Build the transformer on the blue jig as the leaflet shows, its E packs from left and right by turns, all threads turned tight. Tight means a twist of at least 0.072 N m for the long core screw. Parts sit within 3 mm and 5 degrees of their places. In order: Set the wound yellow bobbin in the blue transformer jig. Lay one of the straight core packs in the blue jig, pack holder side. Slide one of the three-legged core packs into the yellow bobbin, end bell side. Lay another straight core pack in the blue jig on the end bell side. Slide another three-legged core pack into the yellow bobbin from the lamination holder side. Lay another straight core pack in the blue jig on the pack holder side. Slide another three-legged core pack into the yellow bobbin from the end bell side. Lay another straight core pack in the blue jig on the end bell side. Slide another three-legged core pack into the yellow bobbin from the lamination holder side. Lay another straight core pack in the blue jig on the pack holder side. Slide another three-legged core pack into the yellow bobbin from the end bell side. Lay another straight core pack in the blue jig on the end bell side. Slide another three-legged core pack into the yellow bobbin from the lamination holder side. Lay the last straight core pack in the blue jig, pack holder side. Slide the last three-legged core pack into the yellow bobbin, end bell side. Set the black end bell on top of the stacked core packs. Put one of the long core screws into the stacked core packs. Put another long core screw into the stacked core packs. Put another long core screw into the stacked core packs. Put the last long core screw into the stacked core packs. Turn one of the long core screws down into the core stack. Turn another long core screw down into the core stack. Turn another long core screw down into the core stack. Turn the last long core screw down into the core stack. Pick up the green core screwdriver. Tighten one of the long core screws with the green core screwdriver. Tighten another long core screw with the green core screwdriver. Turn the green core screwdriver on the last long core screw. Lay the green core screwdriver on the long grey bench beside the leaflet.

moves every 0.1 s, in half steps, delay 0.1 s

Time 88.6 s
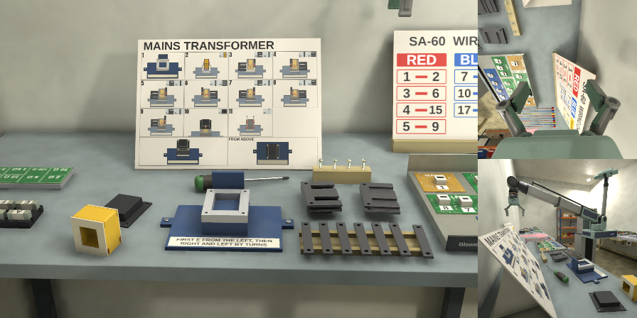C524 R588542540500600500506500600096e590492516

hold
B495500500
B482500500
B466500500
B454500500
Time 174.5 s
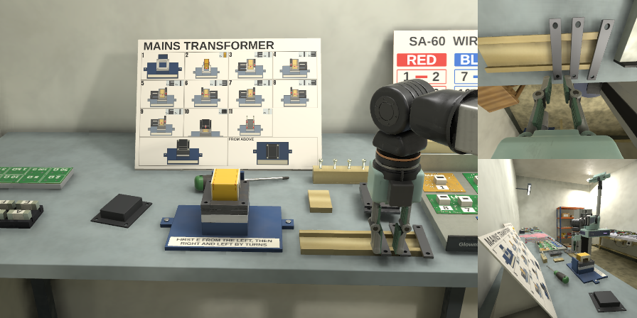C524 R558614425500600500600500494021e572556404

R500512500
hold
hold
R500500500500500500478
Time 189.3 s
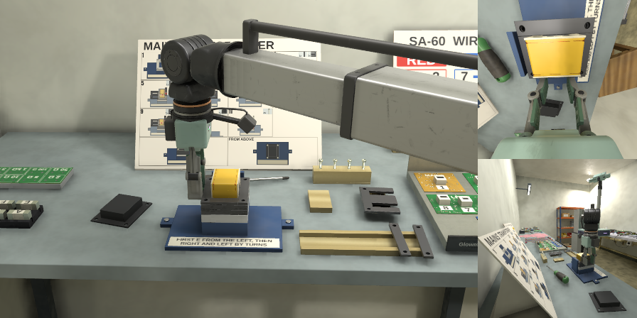C524 R480603456500600500494500400034e499546439

hold
R498474501
R500450500500498500490
R511428494500492500487
R532428487500484500500
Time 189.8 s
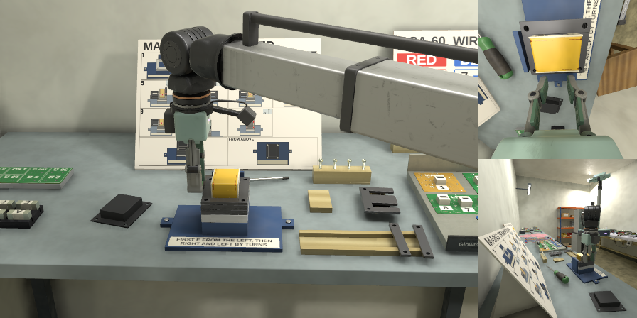C524 R480598456500600500494500400032e499543439

R566448475500466500500
R599472464500448500500
R627492453500434500500
R642500447500426500500
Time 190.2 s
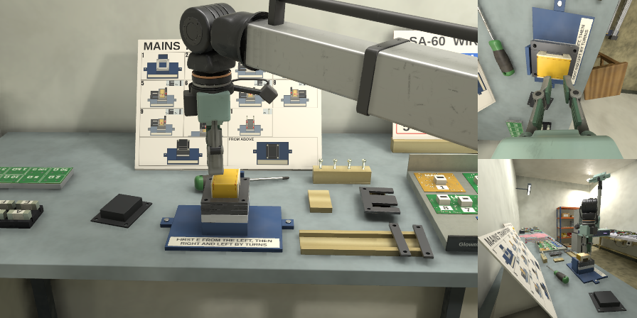C524 R494590451500600500520500402021e512535434

R649510443500422500500
R651520442500420500500
R652534444500420500500
R652544444500420500500
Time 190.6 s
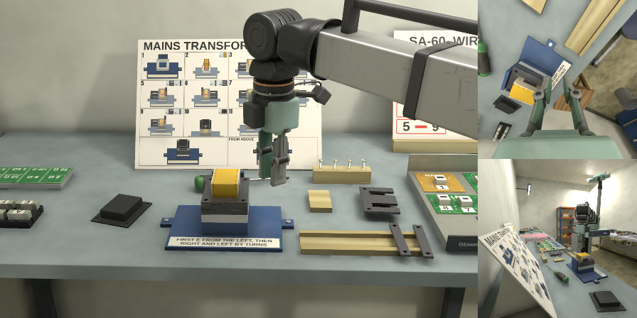C524 R519592442499600500561500420021e536537423

R652556444502418499500
R651566442501418497500
R651572442501418497500
R647568444499422498500
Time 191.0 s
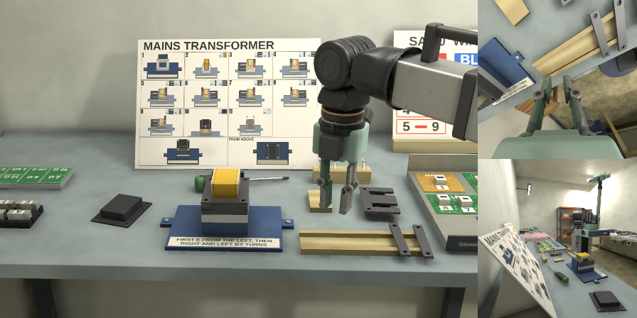C524 R541601434500600500587501451021e554544415

R632560450499430498500
R608548459500442500500
R571534472500460500500
R541522484
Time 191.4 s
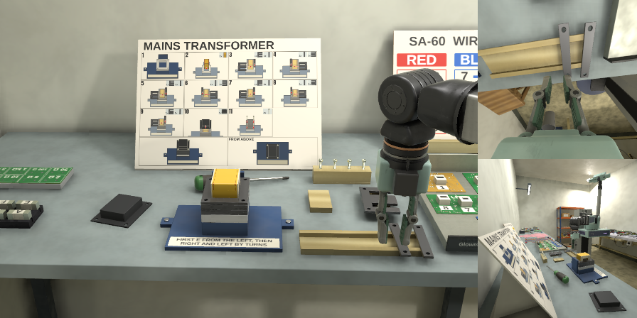C524 R562611426499600500599501487021e574552405

R517512493
hold
hold
hold
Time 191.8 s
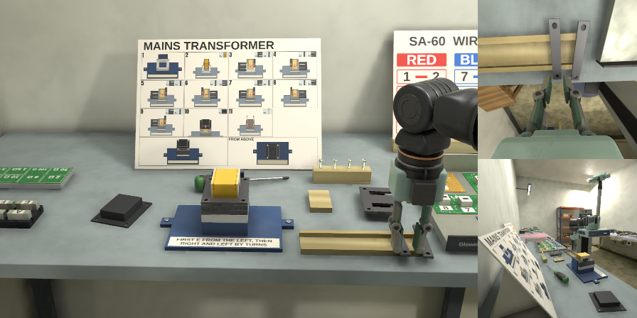C524 R566613425500600500600500493021e579555403

R500506500500498500500
R500514500
R500518500
R500518500
R500512500
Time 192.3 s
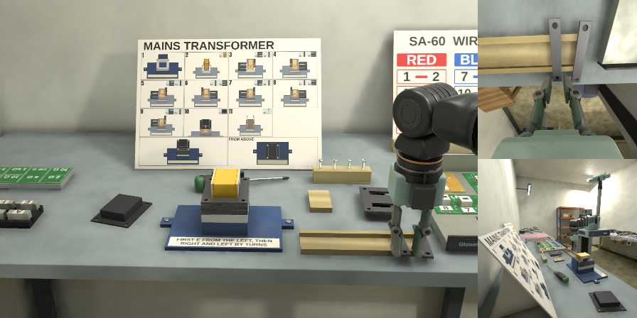C524 R566615425500600500600500494021e579557403

hold
hold
R500500500500500500478
hold
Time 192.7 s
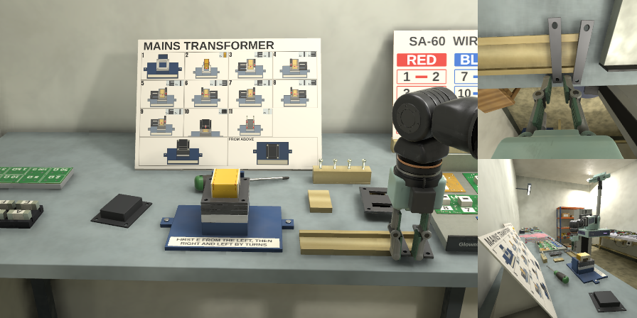C524 R566616425500600500600500494021e579557403

hold
hold
hold
hold
R486496503
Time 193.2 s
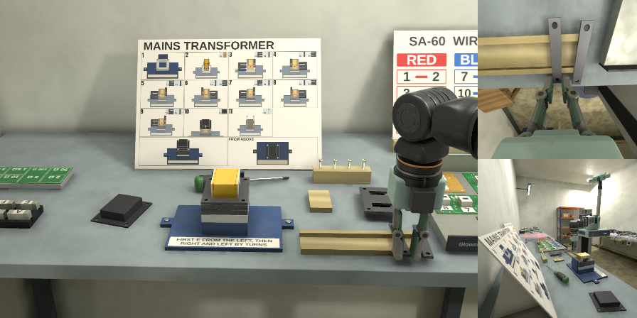C524 R566616425500600500600500494015e579557403

R468488508
R435476515
R405462522
R378446528
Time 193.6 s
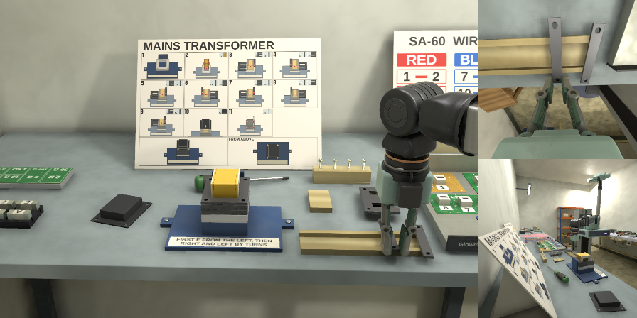C524 R559614426500600500600500494015e575556405

R365434533
R359426534
R355422534
R354424532
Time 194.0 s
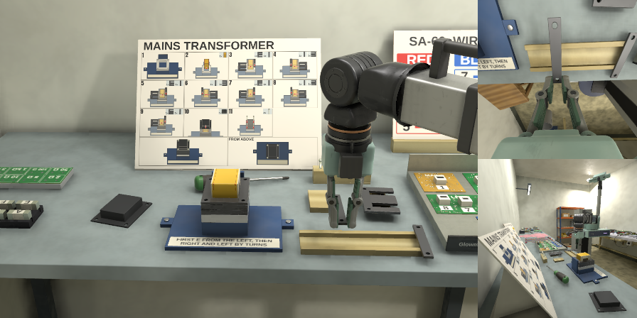C524 R537603431500600500600500494015e556548411

R354430532
R355444534
R355458534
R355474534
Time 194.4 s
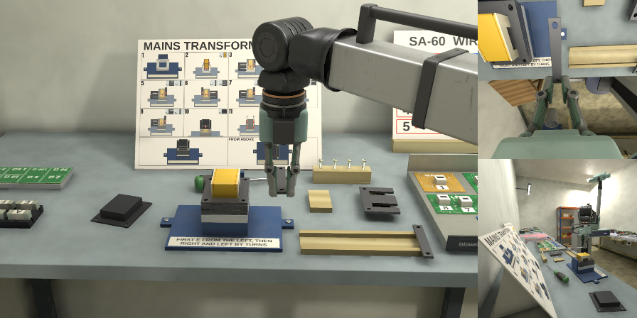C524 R513592437500600500600500494015e533538418

R358486532
R374502528
R394516524
R431534515
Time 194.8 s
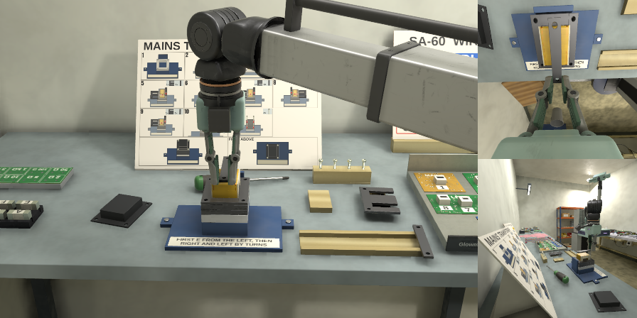C524 R491590442500600500600500494015e511535425

R460546510
R484546504
R494536501
R500520500
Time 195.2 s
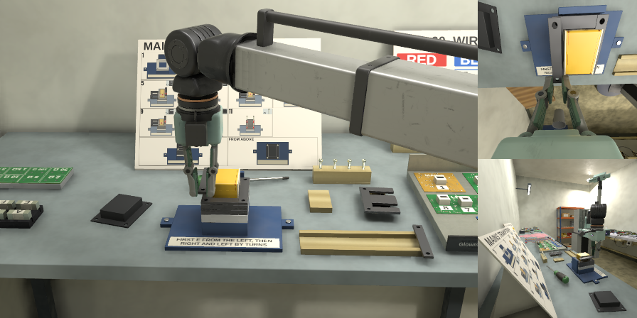C524 R484597444500600500600500494015e503541427

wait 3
R500500500
hold
R501502502
R505504504502502499500
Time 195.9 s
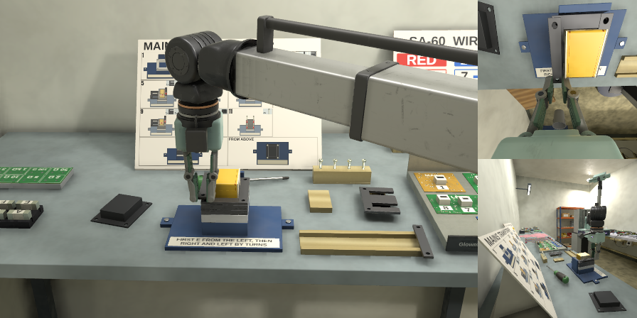C524 R484599444500600500600500494015e503543427

R507506505
R506506503
R503506501
R500506500
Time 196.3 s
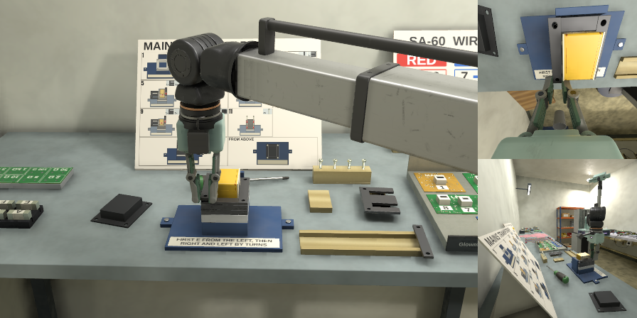C524 R485600444500600500600500493015e503544428

R500504500
hold
hold
R500500500500500500510
R500500500500500500506
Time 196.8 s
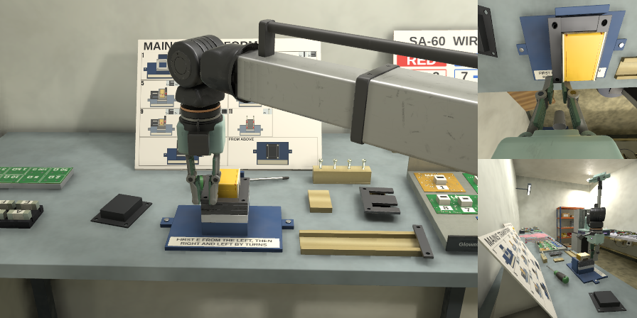C524 R485600444500600500600500493015e503544428

hold
hold
hold
hold
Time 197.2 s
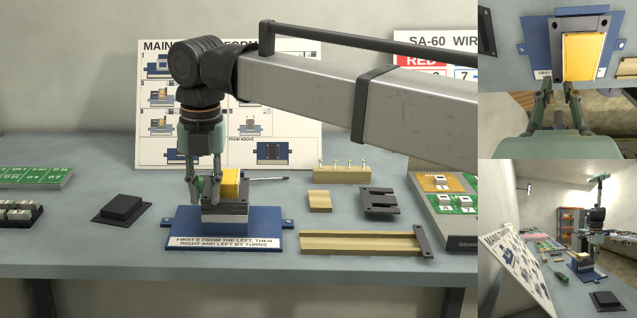C524 R485600444500600500600500493021e503544428

R503470501500502500500
R514442504500508500514
R538426511500522500500
R568432520498538501500
R603454530498558501500
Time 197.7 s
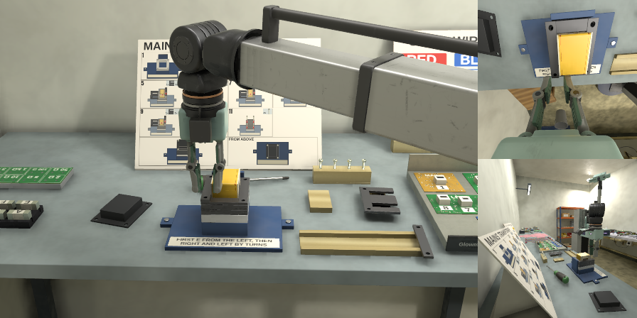C524 R488592445500600501599500486035e508536429

R629476539500574500500
R644496542500584500500
R651508543500588500500
R651522543500588500500
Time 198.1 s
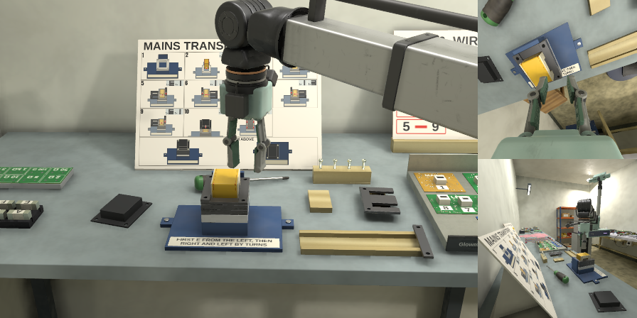C524 R506588451500600500588500453035e523533432

R653536542499588498500
R651554543499588498500
R652566544499588498500
R652576544502588499500
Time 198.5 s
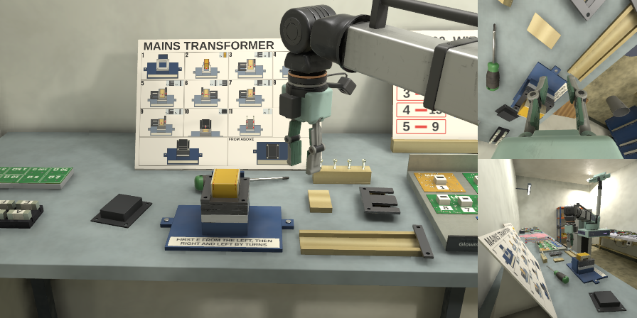C524 R534594459500600500549500413035e551540439

R649580543502586499500
R635572538502578499500
R613560531500564500500
R576544522500544500500
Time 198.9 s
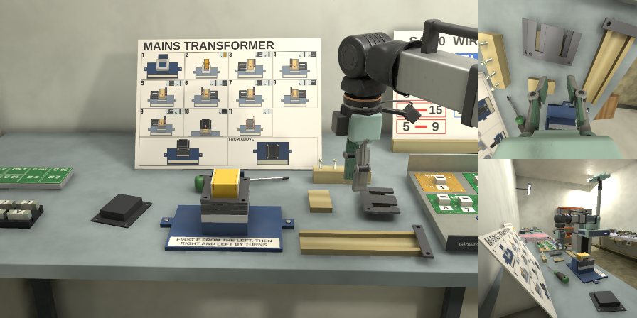C524 R555605465500600500508500400035e567549443

R543530513499526498500
hold
hold
hold
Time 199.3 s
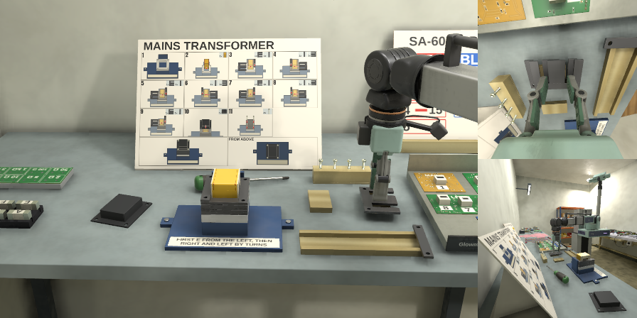C524 R565612468500600500488500401035e575554445

hold
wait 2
R500506500
R500514500
R500518500
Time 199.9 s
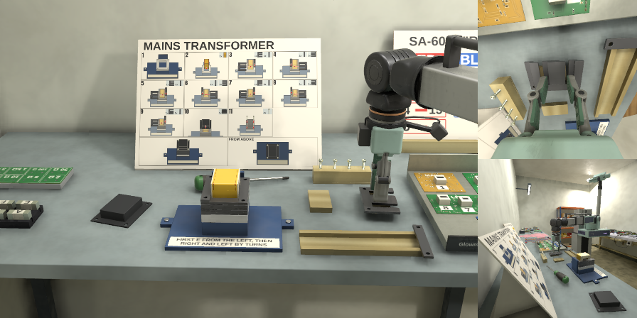C524 R565612468500600500488500401035e575554445

R500518500
hold
R500506500
hold
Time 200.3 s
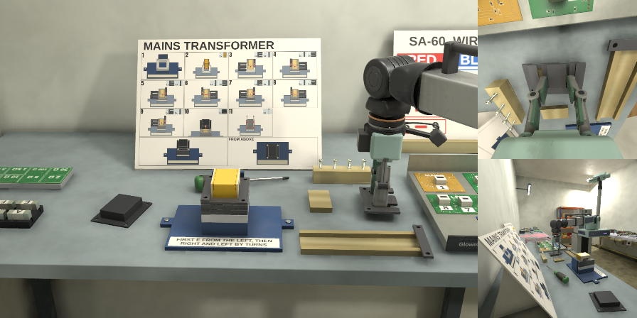C524 R565615468500600500488500401035e575556445

R500500500500500500465
R500500500
hold
hold
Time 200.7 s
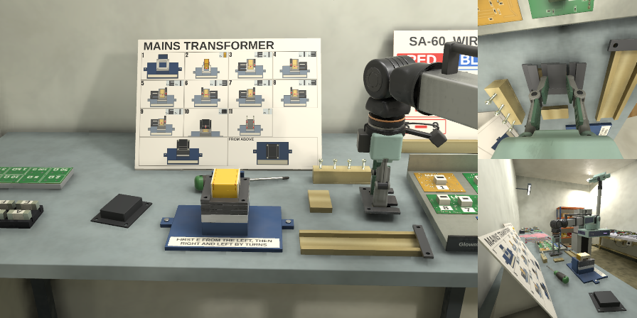C524 R565615468500600500488500401031e575557445

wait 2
R500496500500498500500
R497492499500494500500
R489482497500482500500
R479472495500468500500
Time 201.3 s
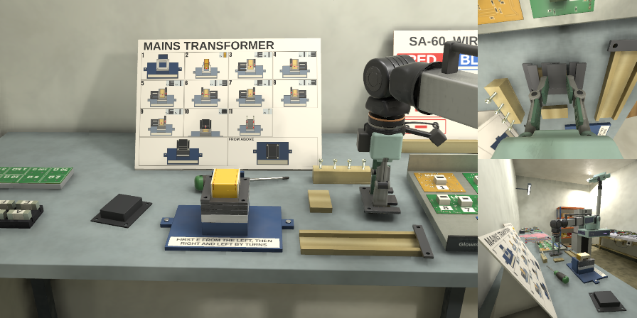C524 R565614468500600500491500400031e575556445

R468462492500446500500
R458452489500428500500
R447446486501410502500
R439444485501400502500
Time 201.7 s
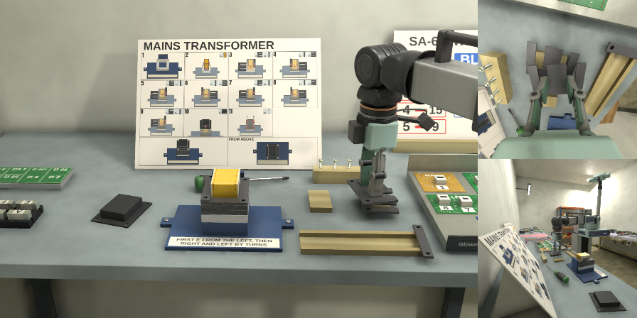C524 R558607466500600500528500404031e569550444

R437446485500394500500
R434452484500390500500
R434460484500388500500
R434470484500388500500
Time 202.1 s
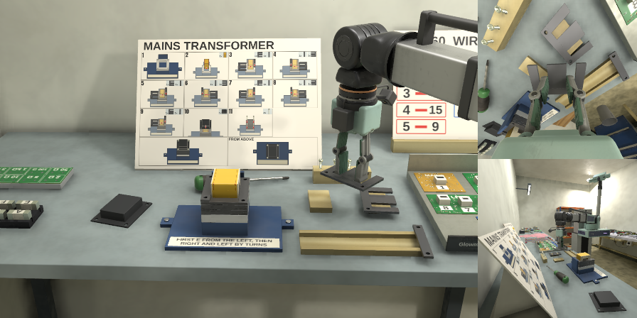C524 R548599464500600500578500438031e560543442

R434480484500388500500
R434488484500388500500
R434494484500388500500
R434498484500388500500
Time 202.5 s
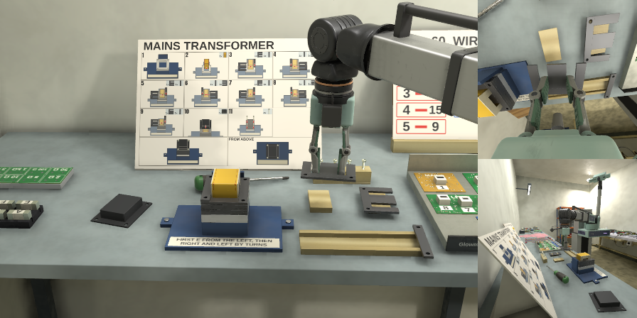C524 R538596461500600500599500489031e553541440

R434498484500388500500
R434500484500388500500
R434498484500388500500
R434500484500390500500
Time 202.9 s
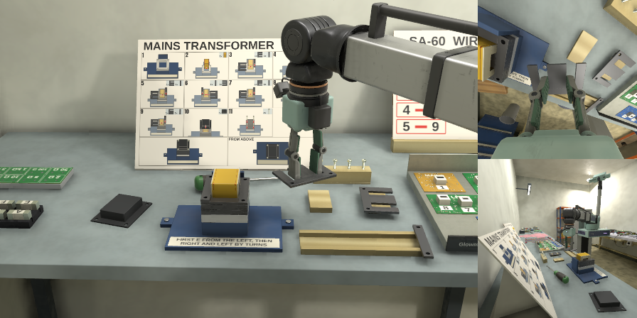C524 R526596458500600500582500557031e541541438

R434500484500390500500
R437504485500394500500
R444510485498406501500
R455516488498420501500
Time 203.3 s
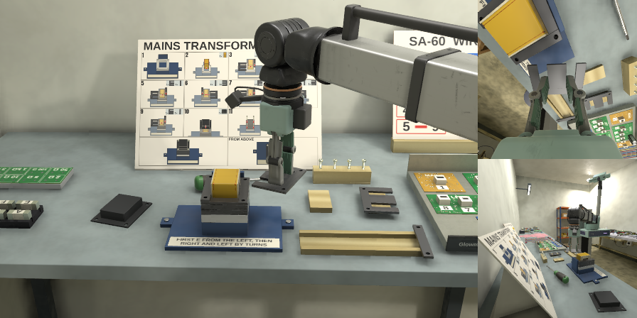C524 R515597456500600500535500594031e531541436

R466516491500442500500
R477514495500460500500
R487510498500478500500
hold
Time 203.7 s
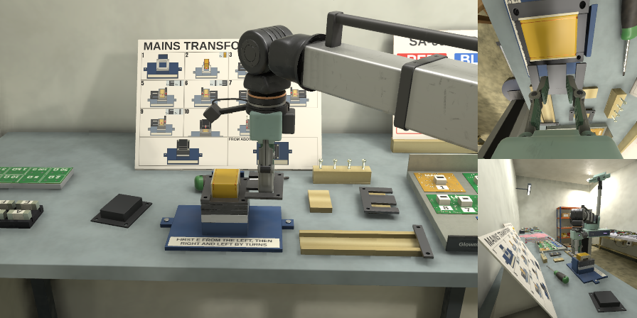C524 R511599455500600500509500600031e528543436

hold
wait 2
R495500498
R490500499
R484500500
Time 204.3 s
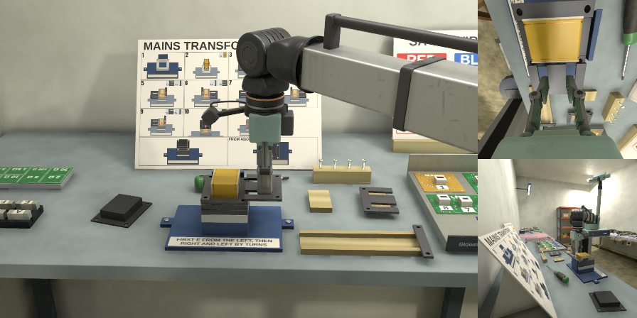C524 R510600455500600500506500600031e527544436

R478500501
R474500503
R471498502
R474498503
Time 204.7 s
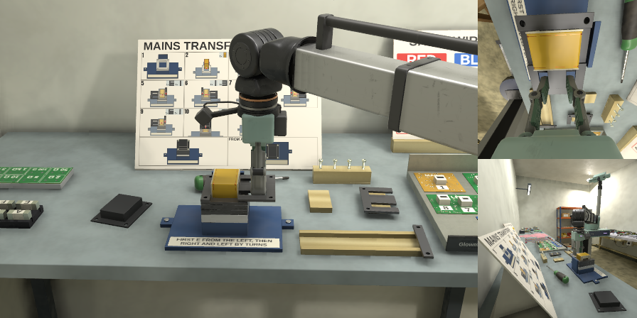C524 R506600455500600500506500600031e523544436

R478500501
R485500501
R491502500
hold
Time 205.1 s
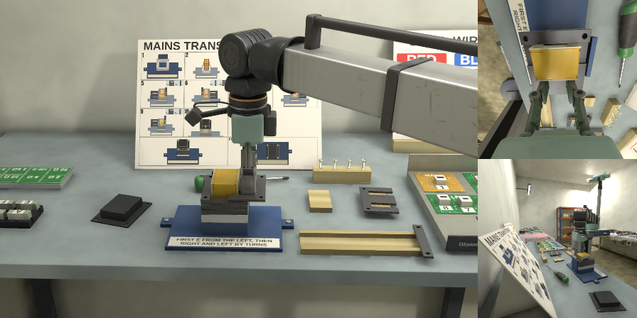C524 R503600455500600500506500600031e520544437

hold
hold
R500500500500500500510
R500500500500500500503
hold
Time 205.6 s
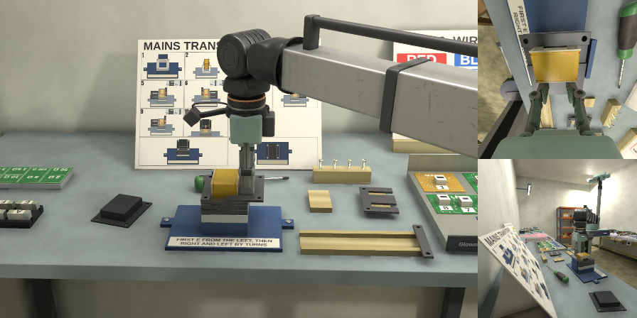C524 R503600455500600500507500600032e520544436

hold
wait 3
R500488500
R502474499
R513470499
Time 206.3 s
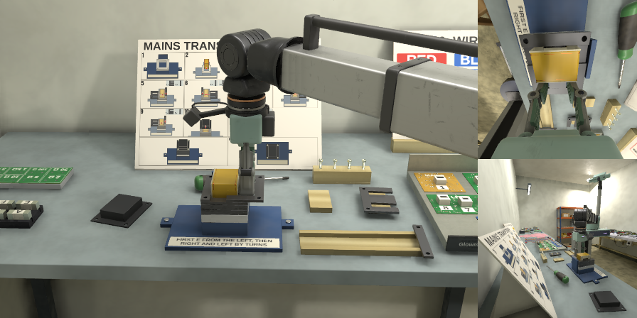C524 R503599455500600500507500600034e520543436

R529474498
R551488497
R566500496
R559518495
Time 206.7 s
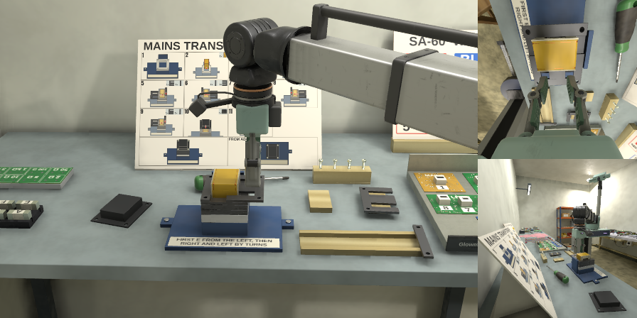C524 R507596455500600500507500600034e523540436

R538532498
R511532499
R492524502
R476514502
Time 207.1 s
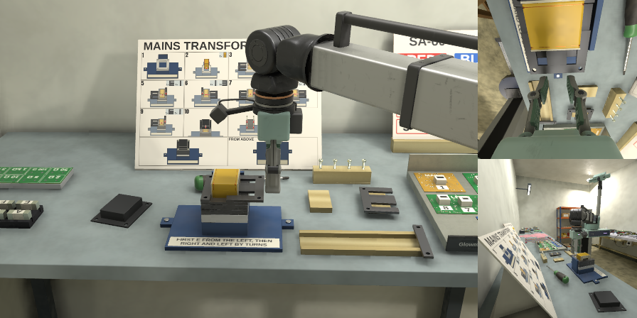C524 R514600454500600500507500600034e530544435

R467506502
R465502503
R469500501
R476500502
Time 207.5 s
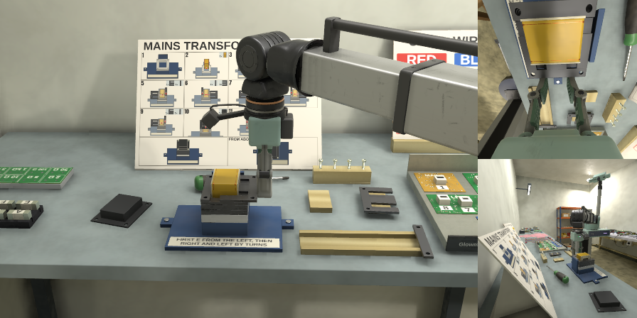C524 R509601455500600500507500600034e525545436

R482500501
hold
hold
hold
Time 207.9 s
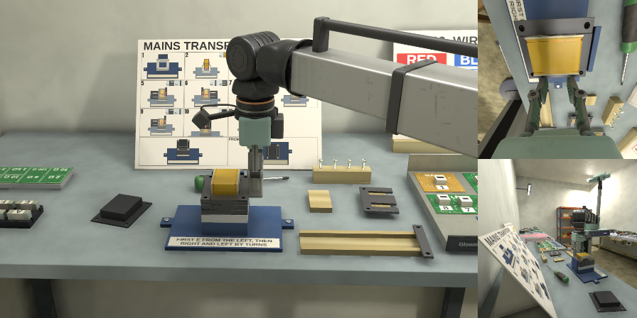C524 R506601455500600500507500600034e523545436

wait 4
R497500499
hold
hold
hold
R520502491500512500500
R546506479500530500490
R588510461500558500487
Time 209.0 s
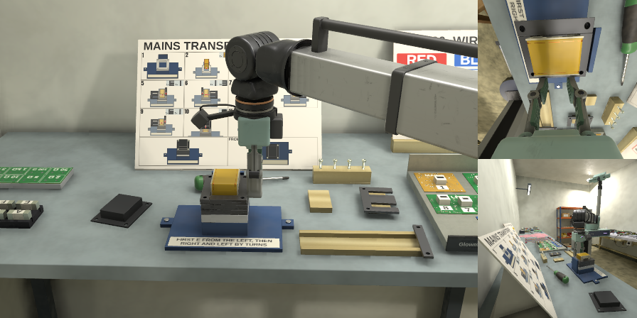C524 R506601454500600500508500600034e523545436

R621514445500580500500
R643520433500596500500
R652524428500604500500
R656530426500608500500
